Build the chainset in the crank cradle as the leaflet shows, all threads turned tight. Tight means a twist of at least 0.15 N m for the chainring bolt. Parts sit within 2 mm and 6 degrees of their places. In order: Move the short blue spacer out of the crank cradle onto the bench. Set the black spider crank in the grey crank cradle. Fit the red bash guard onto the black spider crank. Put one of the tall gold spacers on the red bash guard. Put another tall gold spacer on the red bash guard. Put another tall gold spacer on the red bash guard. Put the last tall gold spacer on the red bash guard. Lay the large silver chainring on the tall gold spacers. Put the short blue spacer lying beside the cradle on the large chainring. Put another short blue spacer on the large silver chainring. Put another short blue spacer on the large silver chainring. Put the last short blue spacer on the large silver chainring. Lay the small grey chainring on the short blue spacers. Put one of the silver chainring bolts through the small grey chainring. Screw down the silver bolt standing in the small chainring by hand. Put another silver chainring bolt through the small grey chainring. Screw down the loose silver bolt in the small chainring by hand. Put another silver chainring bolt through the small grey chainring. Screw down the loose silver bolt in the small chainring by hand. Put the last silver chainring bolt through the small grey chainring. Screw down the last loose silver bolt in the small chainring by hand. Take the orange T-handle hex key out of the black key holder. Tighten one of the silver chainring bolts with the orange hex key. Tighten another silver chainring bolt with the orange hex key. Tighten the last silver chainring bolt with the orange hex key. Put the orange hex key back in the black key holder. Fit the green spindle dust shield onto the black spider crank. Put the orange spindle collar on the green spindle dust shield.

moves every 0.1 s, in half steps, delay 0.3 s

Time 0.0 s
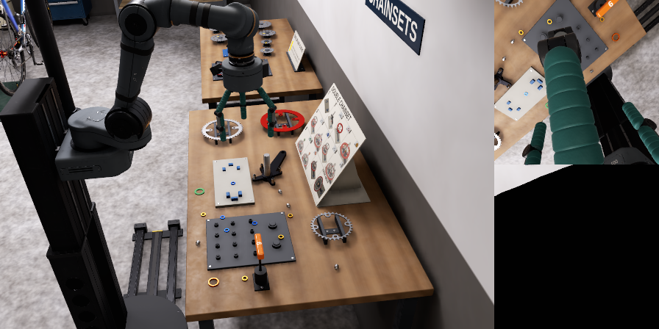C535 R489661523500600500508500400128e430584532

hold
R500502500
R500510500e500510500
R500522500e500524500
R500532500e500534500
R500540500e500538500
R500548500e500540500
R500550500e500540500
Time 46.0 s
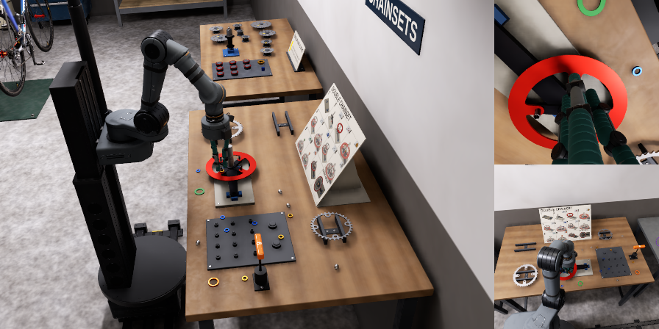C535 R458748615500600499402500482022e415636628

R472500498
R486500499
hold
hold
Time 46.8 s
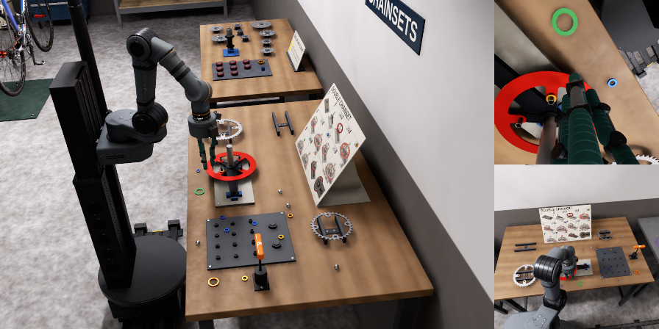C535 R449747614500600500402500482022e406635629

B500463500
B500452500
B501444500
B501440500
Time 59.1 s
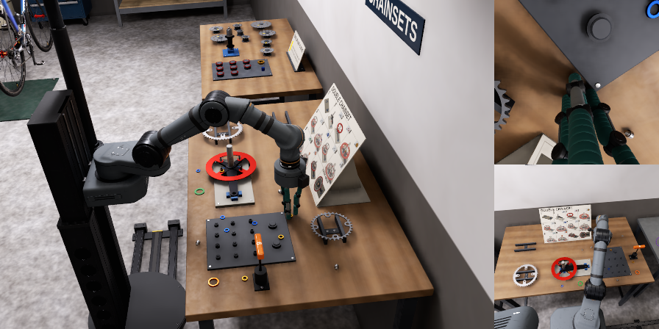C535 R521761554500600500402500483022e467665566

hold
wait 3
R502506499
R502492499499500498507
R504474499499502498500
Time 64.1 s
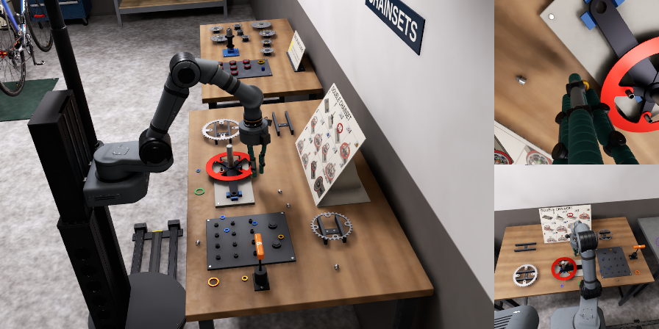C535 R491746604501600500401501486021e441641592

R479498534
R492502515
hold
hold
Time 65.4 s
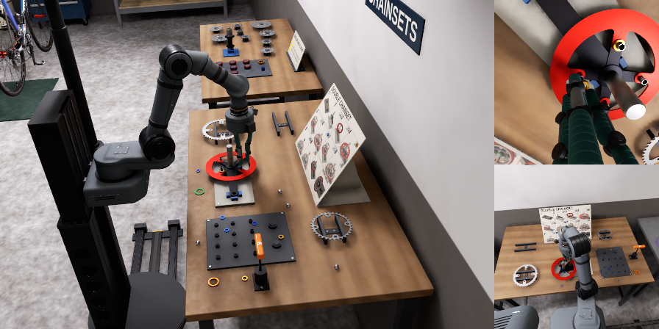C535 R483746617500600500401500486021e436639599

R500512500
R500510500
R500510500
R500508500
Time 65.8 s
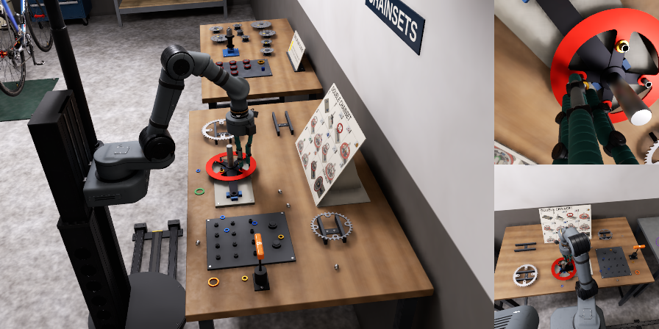C535 R483749617500600500401500486021e438640599

R500504500
R500504500
hold
R500504500
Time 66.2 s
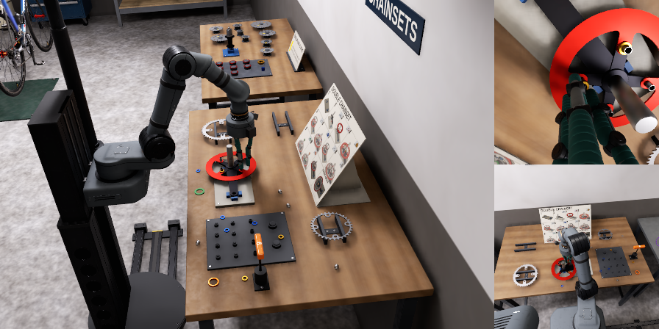C535 R483751617500600500401500486021e438640600

R500504500
R500506500
R500508500
R500510500
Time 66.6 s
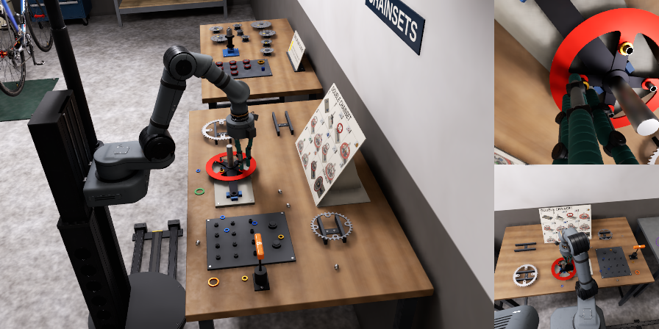C535 R483751617500600500401500486021e439641600

R500510500
R500508500
R500506500
R500504500
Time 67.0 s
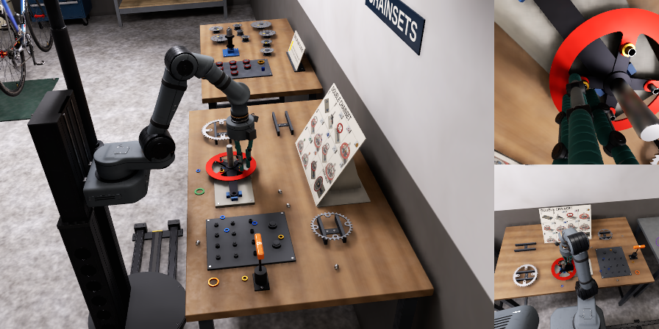C535 R483753617500600500401500486021e440641600

R500504500
hold
R500500500
hold
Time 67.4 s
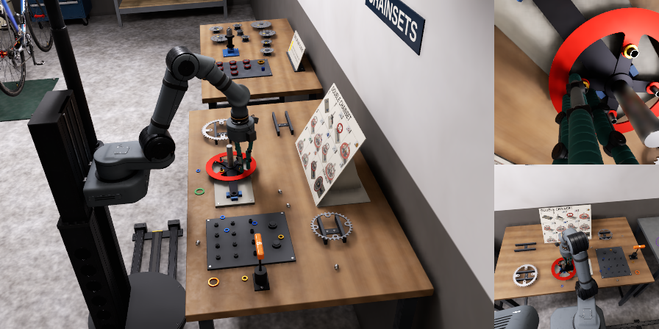C535 R483755617500600500401500486021e441641601

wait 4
R500500500500500500510
R500500500500500500505
hold
hold
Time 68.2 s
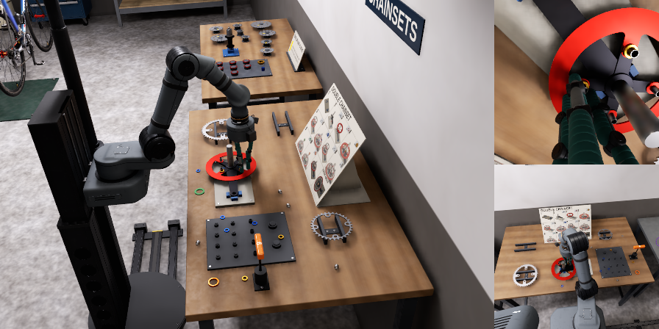C535 R483755617500600500401500486022e441641601

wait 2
R500484500
R502468496500498500497
R508466475500494500500
R517472449500488500500
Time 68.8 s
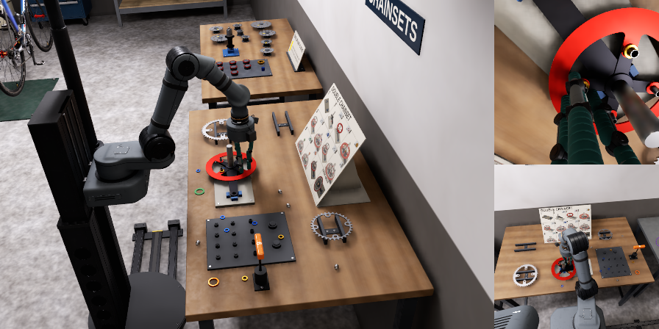C535 R483753617500600500401500486026e440641600

R527486421500482500500
R534496402500476500500
R537504392500474500500
R537508389500474500500
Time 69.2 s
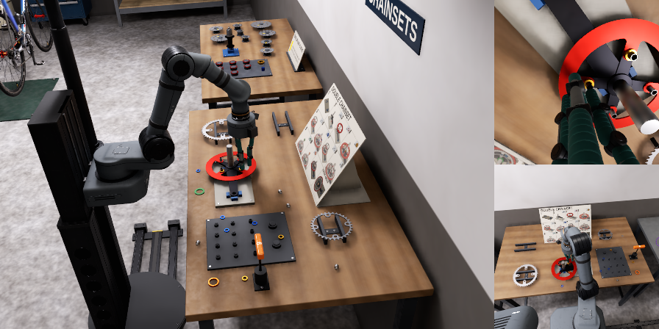C535 R485747609501600500402501479023e438640593

R537508389500472500500
R537508389499472498500
R537508392499474498500
R538506391499474498500
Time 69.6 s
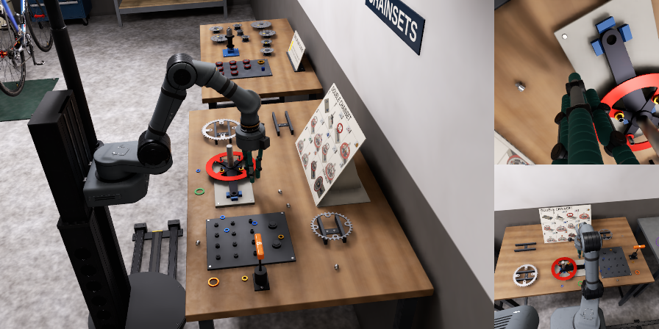C535 R493748585500600501408500461023e444643580

R538504391499472498500
R537504389499472498500
R537506389499474498500
R537506392499474498500
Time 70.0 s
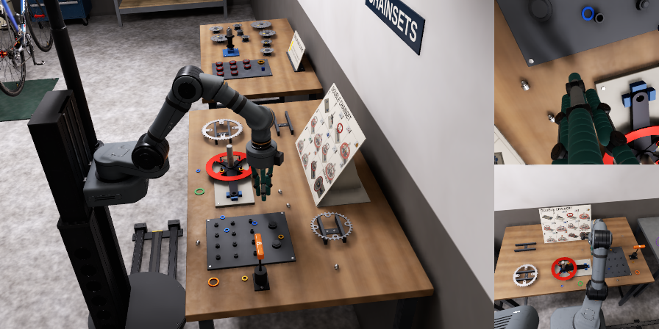C535 R501750561500600501418500443023e450649567

R533504403499476498500
R527504418499480498500
R520506443499486498500
R514508467499492498500
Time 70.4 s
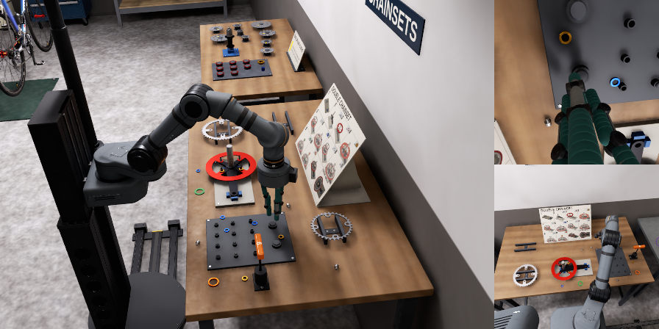C535 R509751537499600501431500427023e457659553

R508504485
R502500496499498498500
R500500500
hold
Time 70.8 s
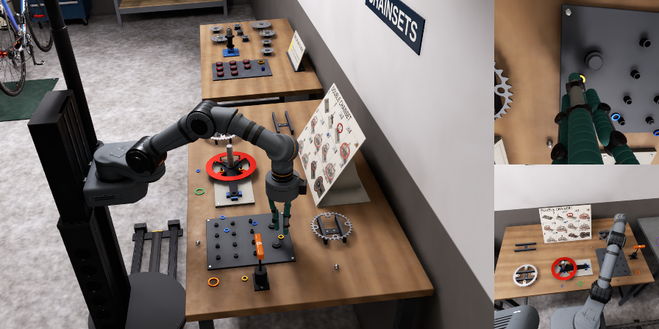C535 R513753526499600501438500422023e460665548

hold
hold
R493512504
R485522507
R488524505
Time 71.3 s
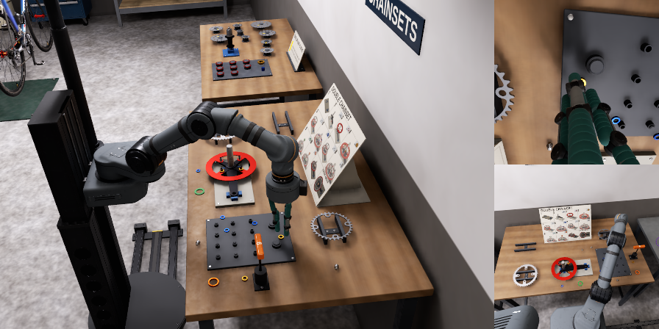C535 R513753526500600500439500421023e460664548

R496524501
R500524500
R501520502
R500512500
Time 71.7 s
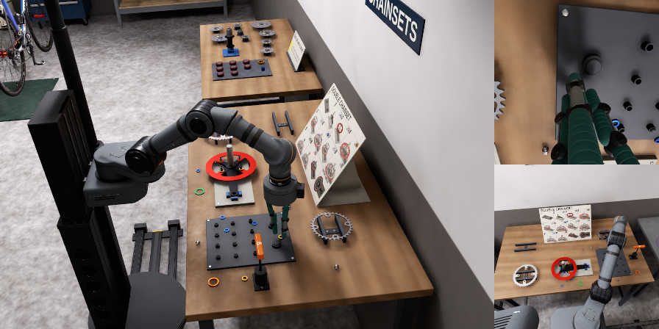C535 R511757527500600500439500421023e459663548

hold
hold
R500500500500500500490
hold
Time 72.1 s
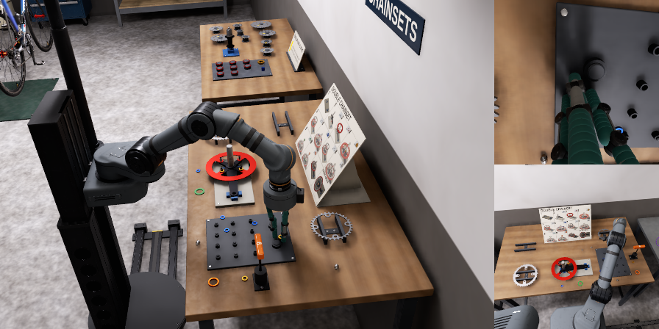C535 R511761527500600500439500421023e460664548

hold
hold
hold
R500500500500500500495
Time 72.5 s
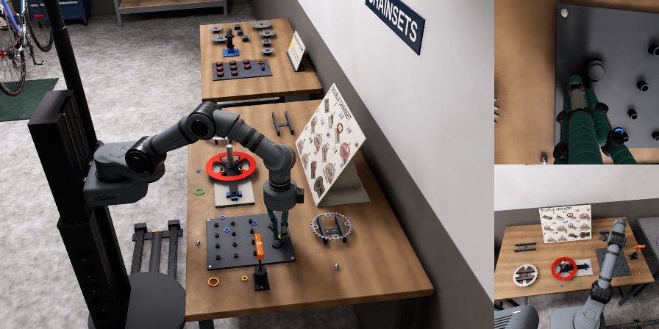C535 R511761527500600500439500421017e460664548

hold
hold
R500482500
R498464504
R491458526
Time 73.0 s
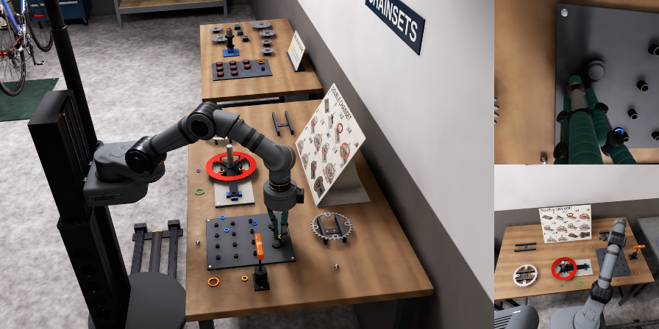C535 R511761527500600500439500421016e460664548

R483462554
R477466583
R471470604
R466472614
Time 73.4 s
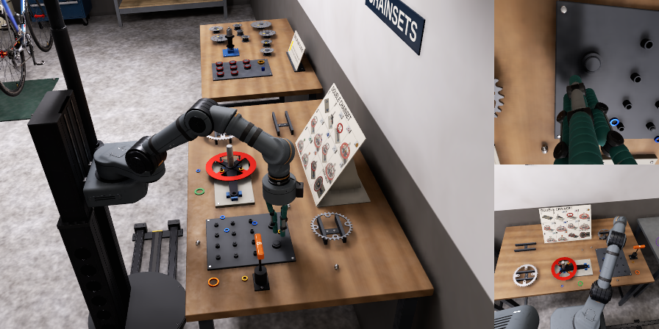C535 R510754530501600500439501421016e456658552

R465472612e463460558
R465472612e463468555
R465472612e464472557
R467472615e467474557
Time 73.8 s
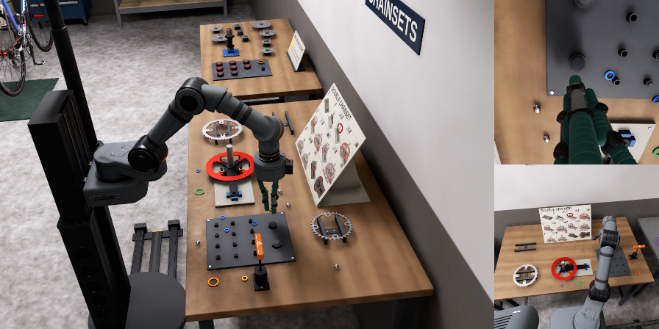C535 R502746556501600499439500421016e448647566

R467472615
R467470612
R466470611
R466470611
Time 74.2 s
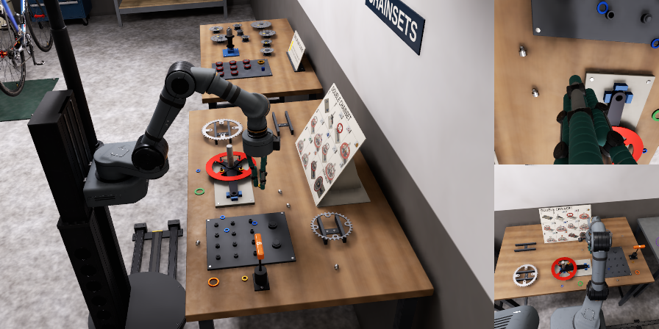C535 R495739581501600500439500421016e440641579

R466470611
R467472612
R467476612
R467492612
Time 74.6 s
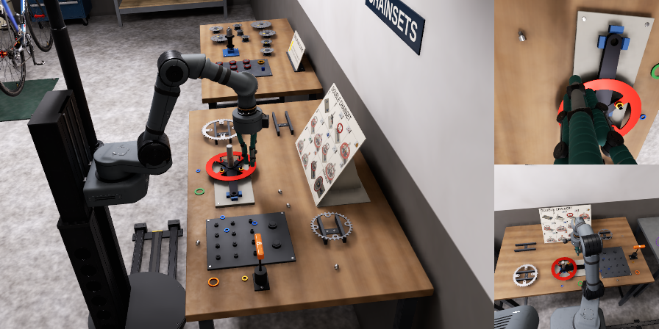C535 R488733603501600500439500421016e433638590

R469512605
R479546571501500502500
R490572532
R498566507
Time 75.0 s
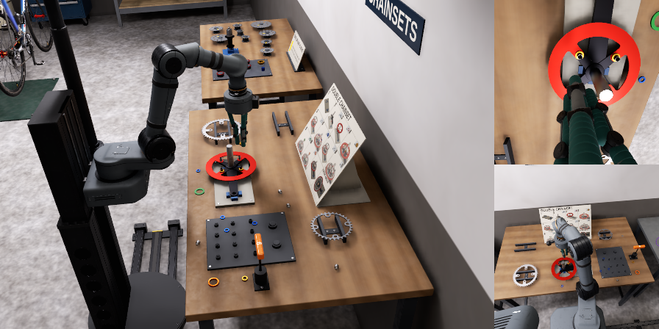C535 R481730628500600499439500421016e431638602

R502544499
R500520497
R500506497
hold
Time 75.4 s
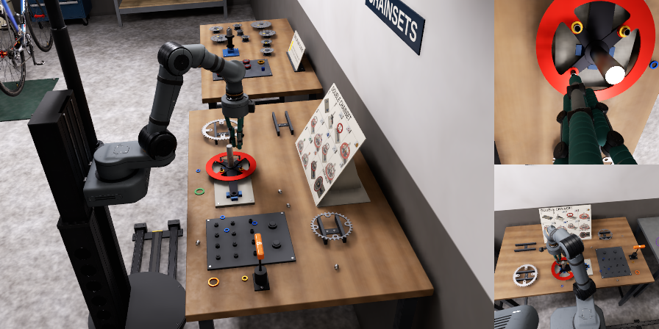C535 R479744635500600500439500421016e435640607

R502500499
hold
R500504500
R502508499
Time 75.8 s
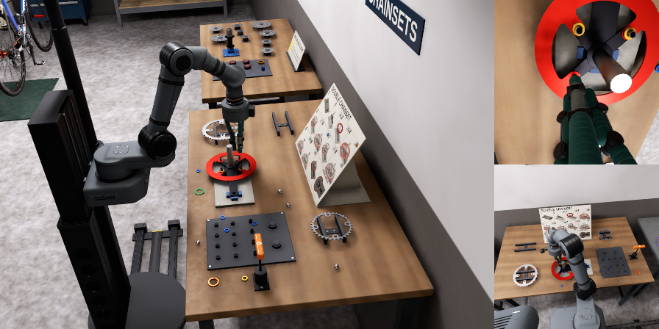C535 R479745635500600500439500421016e436640607

R503510500
R503512500
R500512500
R500510500
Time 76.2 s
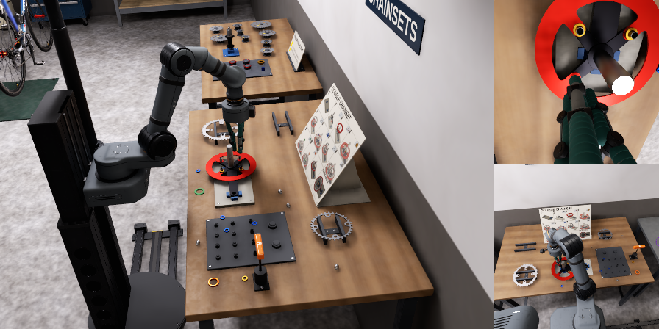C535 R479746635500600500439500421016e436641608

R500510500
R500510500
R500510500
R500510500
